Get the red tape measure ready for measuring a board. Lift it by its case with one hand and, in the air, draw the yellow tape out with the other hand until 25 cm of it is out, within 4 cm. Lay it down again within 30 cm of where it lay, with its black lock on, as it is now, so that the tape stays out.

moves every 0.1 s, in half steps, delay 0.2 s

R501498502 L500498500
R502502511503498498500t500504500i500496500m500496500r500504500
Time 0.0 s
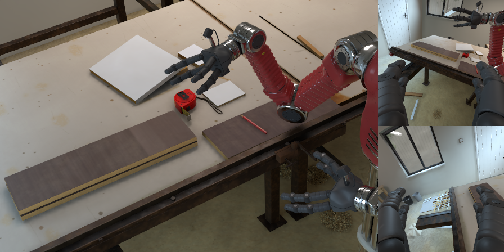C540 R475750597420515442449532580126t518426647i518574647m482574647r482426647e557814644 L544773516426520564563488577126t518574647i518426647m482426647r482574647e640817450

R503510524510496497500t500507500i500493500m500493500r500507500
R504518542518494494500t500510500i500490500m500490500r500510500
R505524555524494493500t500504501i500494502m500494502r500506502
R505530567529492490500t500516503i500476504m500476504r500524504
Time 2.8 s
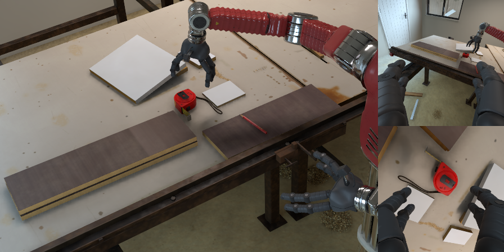C540 R476814692484599503408484537108t518438647i518562647m482562647r482438647e567770685 L544773516426520564563488577126t518574647i518426647m482426647r482574647e640817450

R495510503
R500500500
hold
hold
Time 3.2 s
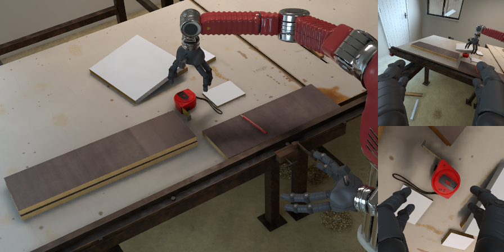C540 R474820693490599504407490536108t518438647i518562647m482562647r482438647e561766684 L544773516426520564563488577126t518574647i518426647m482426647r482574647e640817450

hold
hold
R502496499
hold
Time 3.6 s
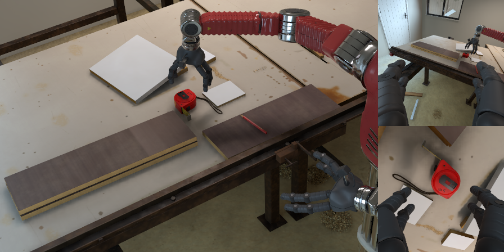C540 R474820693490599504407489536108t518438647i518562647m482562647r482438647e561766684 L544773516426520564563488577126t518574647i518426647m482426647r482574647e640817450

hold
R500498500t500502500
R493510500t500507500i500497500m500497500r500504500 Lt500496500i500504500m500504500r500496500
R485524495t500507500i500496500m500496500r500505500 Lt500493500i500508500m500508500r500492500
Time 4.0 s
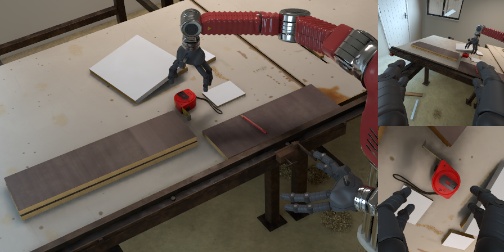C540 R474820693490599504407489536108t518438647i518562647m482562647r482438647e561766684 L544773516426520564563488577126t518574647i518426647m482426647r482574647e640817450

R477538493t500504500i500496500m500496500r500505500 Lt500490500i500510500m500510500r500490500
R474548492i500495500m500495500r500505500 Lt500490500i500510500m500510500r500490500
R481546495i500495500m500495500r500505500 Lt500491500i500510500m500510500r500490500
R489540497t500501500i500495500m500495500r500505500 Lt500493500i500511500m500511500r500489500
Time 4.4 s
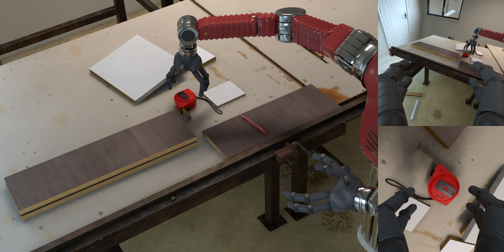C540 R470826692490599504407490536098t518444647i518558647m482558647r482442647e558765683 L544773516426520564563488577114t518565647i518435647m482435647r482565647e640817450

R496530500t500502500i500495500m500495500r500505500 Lt500495500i500511500m500511500r500489500
R498522501t500503500i500495500m500495500r500505500 Lt500495500i500511500m500511500r500489500
R498516501t500503500i500495500m500495500r500505500 Lt500494500i500511500m500511500r500489500
R498514501t500504500i500495500m500495500r500505500 Lt500493500i500511500m500511500r500489500
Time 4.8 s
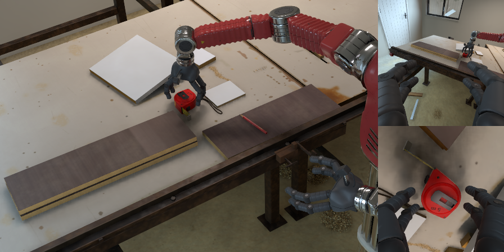C540 R468834691490599504407490536091t518445647i518552647m482552647r482448646e555764682 L544773516426520564563488577091t518556647i518448647m482448647r482552647e640817450

Rt500504500i500495500m500495500r500505500 Lt500492500i500512500m500512500r500488500
Rt500504500i500495500m500495500r500505500 Lt500491500i500512500m500512500r500488500
Rt500504500i500495500m500495500r500505500 Lt500491500i500512500m500512500r500488500
Rt500504500i500495500m500495500r500505500 Lt500491500i500512500m500512500r500488500
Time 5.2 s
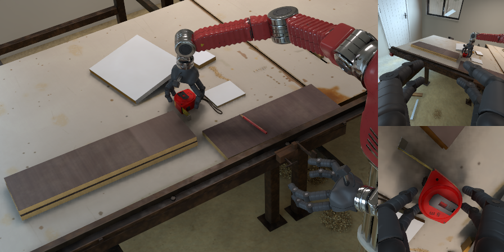C540 R467837691490599504407489536081t518450647i518547647m482547647r482454646e554764681 L544773516426520564563488577069t518547647i518462647m482462647r482538647e640817450

Rt500504500i500495500m500495500r500505500 Lt500491500i500512500m500512500r500488500
Rt500503500i500495500m500495500r500500501 Lt500490500i500512500m500512500r500488500
Rt500504500i500495500m500499500r500499500 Lt500490500i500511500m500511500r500489500
Rt500505500i500501500m500501500 Lt500489500i500506500m500506500r500494500
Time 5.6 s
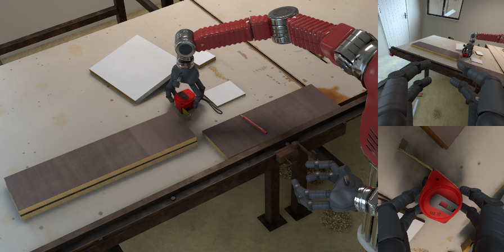C540 R468837691490599504407489536071t518455647i518542647m482542647r482457646e554764681 L544773516426520564563488577044t518536647i518476647m482476647r482524647e640817450

Rt500505500i500501500m500501500 Lt500489500i500504500m500504500r500496500
Rt500506500i500489499m500489499r500510500 Lt500489500
Rt500519497i500468493m500469494r500530495 Lt500496499i500507498m500507498r500493498
Rt500532491i500452482m500453483r500546485 Lt500488495i500520491m500520491r500480491
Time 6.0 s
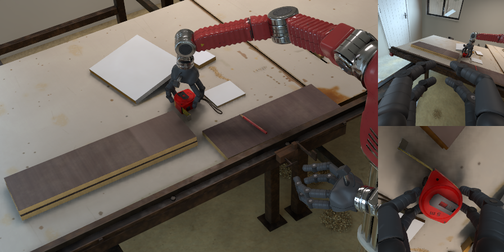C540 R468837691490599504407490536068t518458647i518542647m482542647r482456647e554764681 L544773516426520564563488577022t518522647i518484647m482484647r482516647e640817450

Rt500536489i500450479m500450480r500550481 Lt500497500i500499500m500499500r500501500
Ri500451480m500452481 Lt500494498i500505498m500505498r500495498
L503496501t500503502i500489504m500492503r500508503
Rt499534490r500549482 Lt500502501
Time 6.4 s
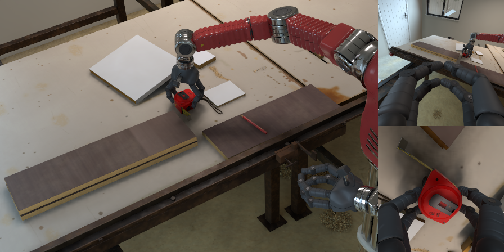C540 R468837692490599504407490536062t519460646i518538646m482538646r482459646e554764681 L544773516426520564563488577004t518513645i518493644m482492644r482508644e640817450

hold
Li500497501
hold
hold
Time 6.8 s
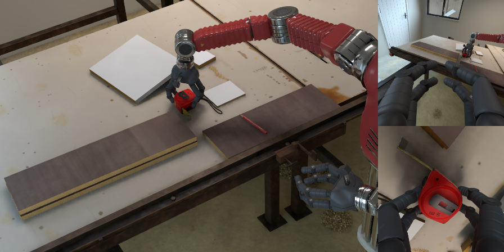C540 R468837692490599504407490536061t519460646i518538646m482538646r482459646e554764681 L544773516426520564563488577013t518515646i518486646m482486646r482514646e640817450

R502482496 L491498508497502502500
R502466492 L482498517493504504500
R502448487499500503500 L473498525489506509500
R502432485498500504500 L465500530487508510500
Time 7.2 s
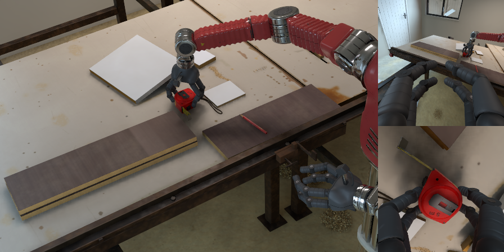C540 R468835691490599504407490536061t519460646i518538646m482538646r482459646e554764681 L543773517426520564564490576014t518515646i518485646m482486646r482514646e639817450

R505414481496502505500 L458502535486510511500
R505404474495502503500 L454502539484510512500
R506400464495500503500 L452500540482510513500
R509404453494500506500 L452500540482510513500
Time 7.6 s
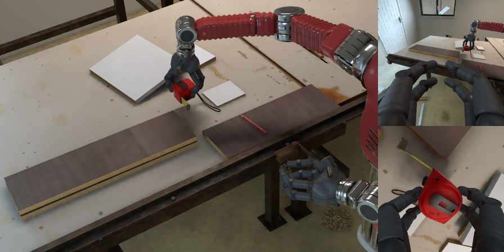C540 R468821687487599502408487537061t519460646i518538646m482538646r482459646e557764683 L535774524429522567569502573014t518515646i518485646m482486646r482514646e630816452

R513416436492500510500 L452502540482510513500
R515430424488502512500 L452502540482510513500
R516442414487502513500 L453500542484510512500e449484524
R516452406487500513500 L451502543484510512500
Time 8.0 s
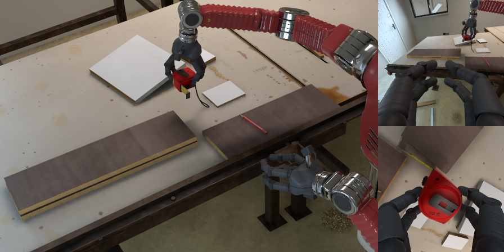C540 R470802676482598497409484537061t519460646i518538646m482538646r482459646e560765684 L524775533432524569573518566014t518515646i518485646m482486646r482514646e617813454

R517462404488500514500 L451504543484508512500
R517466399486502515500 L450504544485508514500
R518472401483502515500 L452504545486508511500
R519476400483500515500 L453506547486508511500
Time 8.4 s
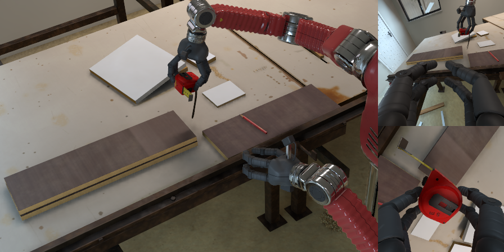C540 R473793656471595489411478540061t519460646i518538646m482538646r482459646e562769683 L513776542434526571575532558014t518515646i518485646m482486646r482514646e606808459

R519476400486500515500 L453506547487508510500
R518476398486500515500 L452508545489506509500
R517478399484500516500 L454508544491506508500e460482535
R518478401484502516500 L453508547491506508500e461482540
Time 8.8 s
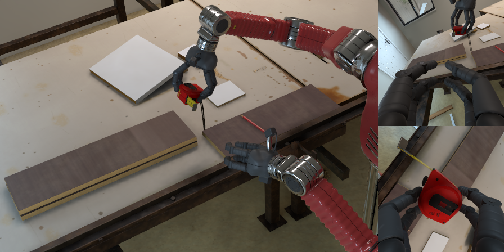C540 R476788634461590480414472543061t519460646i518538646m482538646r482459646e563773682 L503778552437528572576543550014t518515646i518485646m482486646r482514646e596803464

R516478414485502514500 L454510548490506506500e463478539
R514480426488500512500i501451480m501452481r501549482 L455508546491504508500
R512486442491500508500i501451480m501452481r501549482 L462508541491504508500
R510488454492500507500i501451480m501452481r501549482 L467506534492504507500
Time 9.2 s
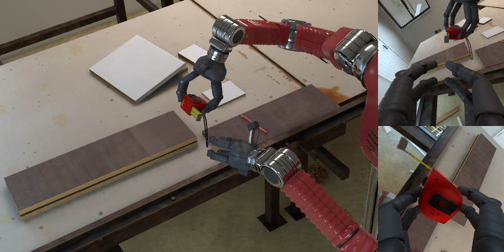C540 R479784615451583472418468548061t519460646i518538646m482538646r482459646e561774681 L493780562439530573575550543014t518515646i518485646m482486646r482514646e587799472

R506490475i501451480m501452481r501549482 L474504527495502503500
R503494493i501451480m501452481r501549482 L482502520497502502500
Ri501451480m502452481r502549482 L491500512
Ri502451480m502452481r502549482 L498498504498500501500
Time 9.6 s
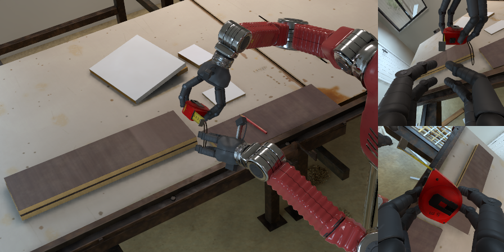C540 R481783606448580469420466549061t519460646i518538646m482538646r482459646e559772681 L486782569439531573574555538014t518515646i518485646m482486646r482514646e582794478

Ri502451480m502452481r502549482
Ri502451480m502452481r502549482
Ri502451480m502452481r502549482
Ri502451480m502452481r502549482
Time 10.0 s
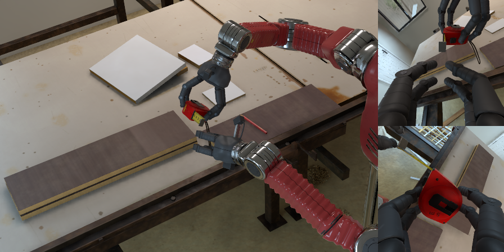C540 R481783607448580469419466549061t519460646i518538646m482538646r482459646e559772681 L485782570439532573574556538014t518515646i518485646m482486646r482514646e580793479

Ri502451480m502452481r502549482
Ri502451480m502452481r502549482
Ri502451480m502452481r502549482
Ri502451480m502452481r502549482
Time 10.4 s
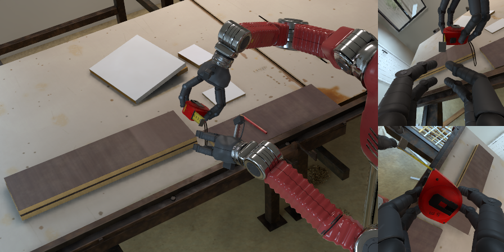C540 R481783607448580469419466549061t519460646i518538646m482538646r482459646e559772681 L485782570439532573574556538014t518515646i518485646m482486646r482514646e580793479

Ri502451480m502452481r502549482
Ri502451480m502452481r502549482
Ri502451480m502452481r502549482
Ri502451480m502452481r502549482
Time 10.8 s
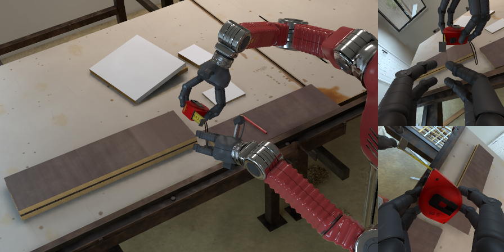C540 R481783607448580469419466549061t519460646i518538646m482538646r482459646e559772681 L485782570439532573574556538014t518515646i518485646m482486646r482514646e580793479

Ri502451480m502452481r502549482
Ri502451480m502452481r502549482
Ri502451480m502452481r502549482
Ri502451480m502452481r502549482
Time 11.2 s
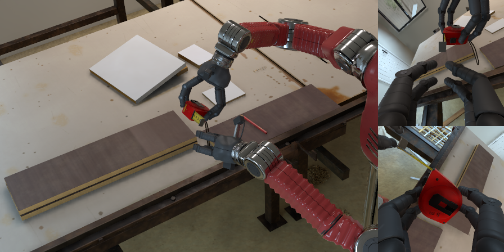C540 R481783607448580469419466549061t519460646i518538646m482538646r482459646e559772681 L485782570439532573574556538014t518515646i518485646m482486646r482514646e580793479

Ri502451480m502452481r502549482
Ri502451480m502452481r502549482
Ri502451480m502452481r502549482
Ri502451480m502452481r503549482
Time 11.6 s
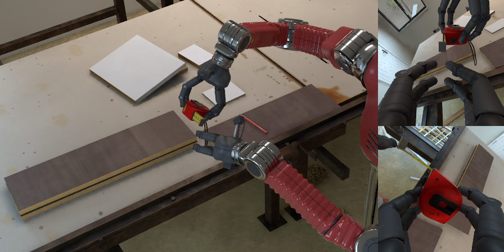C540 R481783607448580469419466549061t519460646i518538646m482538646r482459646e559772681 L485782570439532573574556538014t518515646i518485646m482486646r482514646e580793479

Ri503451480m503452481r503549482
Ri503451480m503452481r503549482
Ri503451480m503452481r503549482 L500498504
Ri503451480m503452481r503549482 L496500512
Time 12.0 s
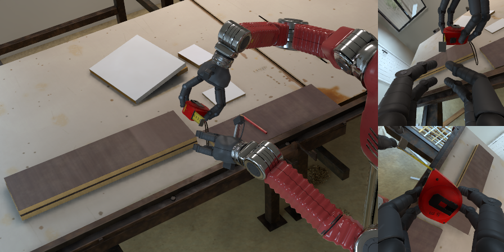C540 R481783607448580469419466549061t519460646i518538646m482538646r482459646e559772681 L485782570439532573574556538014t518515646i518485646m482486646r482514646e580793479

Ri503451480m503452481r503549482 L490502522
Ri503451480m503452481r503549482 L483502531501500502500
Ri503451480m503452481r503549482 L482502536
Ri503451480m503452481r503549482 L482500541e488492542
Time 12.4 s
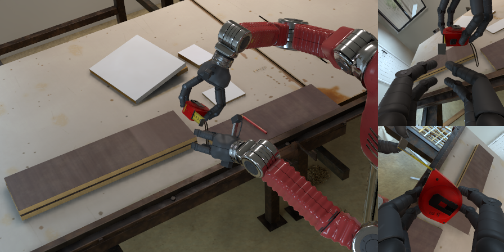C540 R481783607448580469419466549061t519460646i518538646m482538646r482459646e559772681 L483783573439532573574556538014t518515646i518485646m482486646r482514646e580792481

Ri503451480m503452481r503549482 L486494543
Ri503451480m503452481r503549482 L493486539502500499500
Ri503451480m503452481r503549482 L498484532e484478512
Ri503451480m503452481r503549482 L499484526e485476502
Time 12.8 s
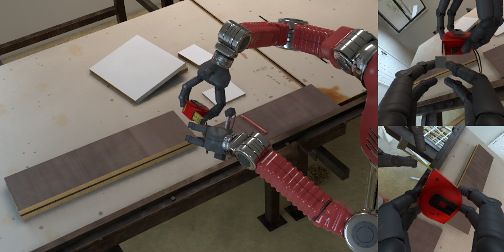C540 R481783607448580469419466549061t519460646i518538646m482538646r482459646e559772681 L479783582439531573574556538014t518515646i518485646m482486646r482514646e577790489

Ri503451480m503452481r503549482 L497490518e489480504
Ri503451480m503452481r503549482 L497492514e493488509
Ri503451480m503452481r503549481 L499496510
Ri503451480m503452481r503549481 L502502508
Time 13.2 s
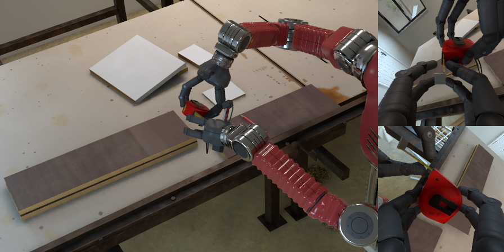C540 R481783607448580469419466549061t519460646i518538646m482538646r482459646e559772681 L479781586439531573574555538014t518515646i518485646m482486646r482514646e574786491

Ri503451480m503452481r503549482 L507504508
Ri503451480m503452481r503549482 L510504508t500501501
Ri503451480m503452481r503549482 L509504507
Ri503451480m503452481r503549482 L508502505t500502501
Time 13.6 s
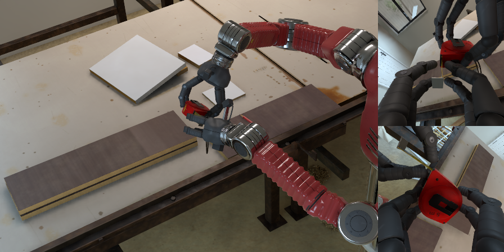C540 R481783607448580469419466549061t519460646i518538646m482538646r482459646e559772681 L479781588439531573574555538012t518513646i518485646m482486646r482514646e574786492

Ri503451480m503452481r503549482 L506502506t500503501
R500494500498500501500i503452480m503452481r504549481 L505500504t500504502i500503499
Ri503451480m504452481r504549482 Lt500505502i500504499
Ri504452480m504452481r504549482 Lt500506502
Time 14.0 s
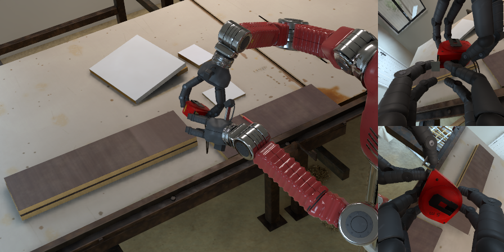C540 R481783607448580469419466548061t519460646i518538646m482538646r482459646e559772681 L480782589439531573574555538014t518512645i518482647m482486646r482514646e574787493

Ri504452480m504452481r504549482 Lt500506502i500505498
Ri504452480m504452481r504549481 L503498501t500499501i500503499m500503500r500497500
Ri504452480m504452481r504549481 L503498498t500497501i500502499m500504500r500496500
Ri504452480m504452481r504549482 L504496495m500505500r500495500
Ri504452480m504452481r504549482 L506494494t500495500i500502499m500505500r500495500
Ri504452481m504452482r504549482 L506494494t500495500m500505500r500495500
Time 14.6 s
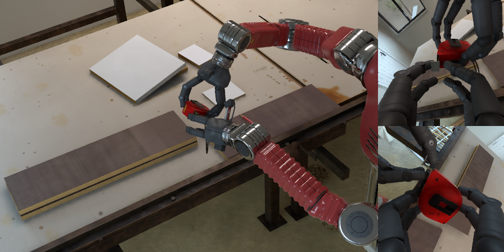C540 R481783607448579468419466548061t519460646i518538646m482538646r482459646e559773681 L480782588439531573574555538013t518511647i518481647m482488646r482512646e574787492

Rt499534489i504452480m504452481r504549481 L506494494t500495500m500505500r500495500
Ri504452480m504452481r504549481 L506494494t500499500i500504499m500501500r500499500
Ri504451480m504452481r504549481 L506496494t500489494i500521492m500517491r500483491
Ri504451481m504452482r504549482 L508496490t500479486i500537480m500532478r500468478
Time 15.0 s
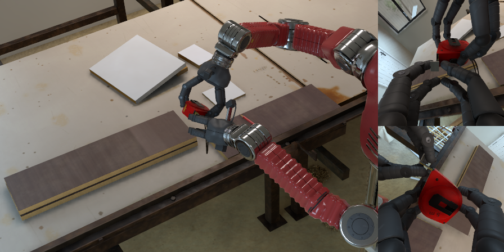C540 R481783607448579468419466548061t519460646i518538646m482538646r482459646e559773681 L481782587439531573574555538009t518505647i518481647m482493647r482507647e575787491

Ri504452480m504452481r504549482 L511496484t500473480i500544470m500540467r500460467
Rt499534490i504452480m504452481r504549482 L515494475i500538474m500539469r500461469
Ri504451480m504452481r504549482 L521492469t500476483i500538475m500539469r500461469
Ri504451480m504452481r504549482 L527492456
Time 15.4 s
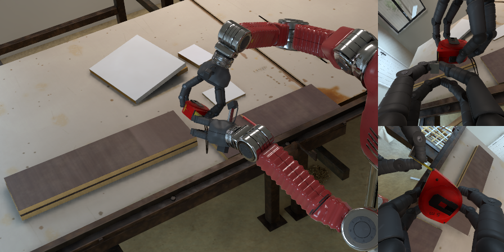C540 R481783607448579468419466548061t519460646i518538646m482538646r482459646e559773681 L482781585439531573574555538000t518500643i518489644m482495645r482505645e575788489

Ri504451480m504452481r504549482 L537490441e525522445
Ri504451480m504452481r504549482 L544488429e532524437
Ri504451480m504452481r504549482 L551488421e539522428
R503496501i504451480m504452481r504549482 L551488418e543516423
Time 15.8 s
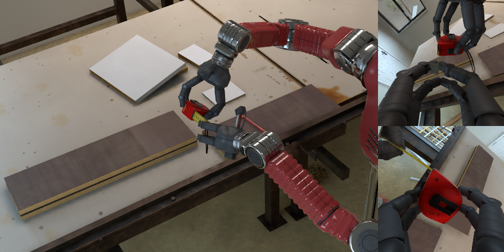C540 R480783607448579468419466549061t519460646i518538646m482538646r482459646e559773681 L488780576439531573574555538000t518500643i518489644m482495645r482505645e579791480

Ri504451480m504452481r504549482 L553488413e546514421
Ri504451481m504452482r504549482 L550488416e546510426
Ri504451480m504452481r504549482 L547488423e548506432
Ri504451480m504452481r504549482 L543488432e546502440
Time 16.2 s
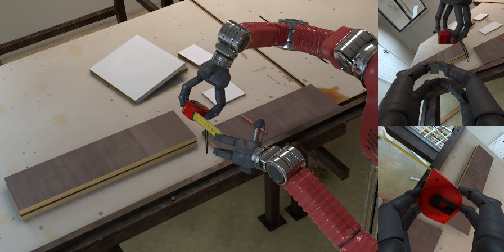C540 R481783606448579468419466549061t519460646i518538646m482538646r482459646e559773681 L499778557439531573574555538000t518500643i518489644m482495645r482505645e590795460

Ri504451480m504452481r504549482 L536490443e540500453
Ri504451481m504452482r504549482 L526492459e530500464
Ri504452481m504452482r504549482 L520494467e523500472
Ri504451480m504452481r504549482 L513494478e515500482
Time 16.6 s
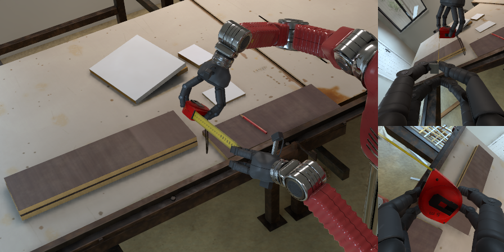C540 R481783606448579468419466549061t519460646i518538646m482538646r482459646e559773681 L507777544439531573574555538000t518500643i518489644m482495645r482505645e597795452

Ri504451480m504452481r504549482 L507494489e508500493
Ri504451480m504452481r504549482 L503496498
Ri504451481m504452482r504549482
Ri504451481m504452482r504549482
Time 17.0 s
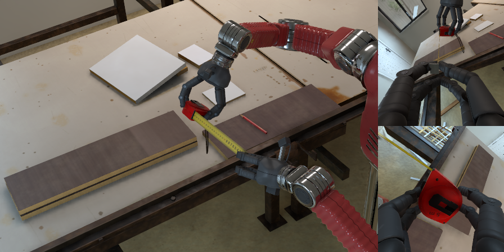C540 R481783606448579468419467549061t519460646i518538646m482538646r482459646e559773681 L510776539440531573574555538000t518500643i518489644m482495645r482505645e600795448

R501496502499504498500t498529493i505458486m505459486r505542487
R501496502494510494500t498525494i505464489m505464489r505537490
R501496502490518492500t498522496i505468492m505468492r505533492
R500496500488524491500t499520496i505471493m505471493r505530493
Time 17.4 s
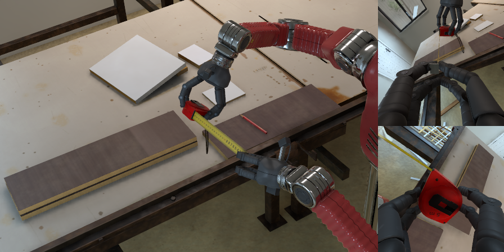C540 R481783607448580469420468551062t518460646i518538646m482538646r482459646e559773681 L510776540440531573574555538000t518500643i518489644m482495645r482505645e600795448

R500492500484528489500t500519497i505473494m505473494r505528494
R500492500481530488500t501518498i505477495m505473494r505527495
R501494502483532487500t501517498i505480496m505474494r505527495
R501496502483534487500t501517498i505480496m505475495r505526496
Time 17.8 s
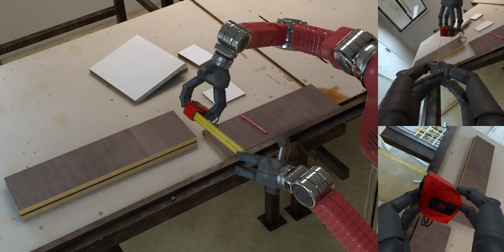C540 R481783606449581470426477563060t516459646i518535646m482539647r482457646e558772680 L510776539439531573574555538000t518499643i518488644m482495645r482505645e600795448

R500494500484532489500i505480496m505477495r505525496
R499492498485526490500t502518497i505477495m505478495r505523496
R500492500489520493500i505476495m505478495r505519496
Rt502518498i504475495m504479496r504518497 Lt501478484i499539474
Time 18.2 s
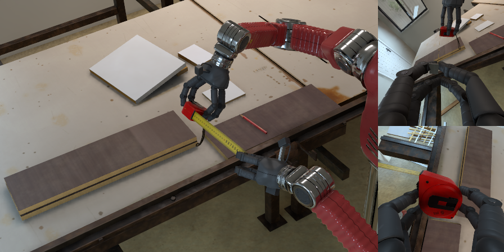C540 R481783607450582472437488577067t515457647i518540647m482539647r482461647e557772680 L509776539439531573574555538000t518499643i518488644m482495645r482505645e600795447

Ri504475495m504480496r504517497
R499494498493510497500i504475495m504480496r504517497
Rt503518498i504476495m504480496r504517497
Ri504476495m504480496r504517497
